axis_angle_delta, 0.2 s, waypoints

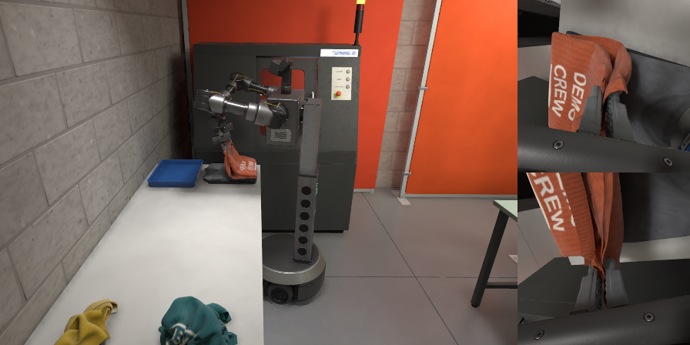R 439 -95 210, -30 -6 -95, 93 21 -31, 7. L 391 108 210, -31 -7 -95, 92 22 -32, 8. Base. Camera -252 2069 934, 20 -90 -39, -97 -22 1

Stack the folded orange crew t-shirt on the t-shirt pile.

right position: 0.9 0.3 -0.9; rotation: -0.53 0.85 0.05 0.5; gripper: 0.5
left position: 0.9 0.3 -0.9; rotation: -0.09 1.00 -0.03 0.4; gripper: 0.6
